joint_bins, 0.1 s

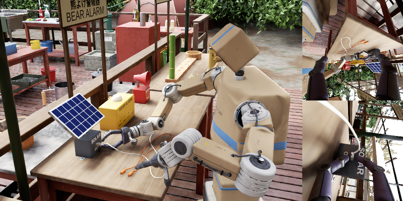R joints 68 30 -113 79 39 -20 71, 622 -118 58, 87 48 -8, 3 12 99, 17, tips 0 -17 146, 0 17 146. L joints 75 75 -59 114 -60 31 -27, 378 253 161, 16 -76 -63, 98 21 0, 126, tips 0 75 146, 0 -74 147. Torso joints 416. Base. Camera 416 1303 811, -1 -93 -35, -100 2 -1

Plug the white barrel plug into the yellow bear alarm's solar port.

135 135 130 151 119 109 123 36 128 128 128 128 128 128 128 128 128 128 128 128 128 255 128 128 128 128 128 128 128 128 128 128
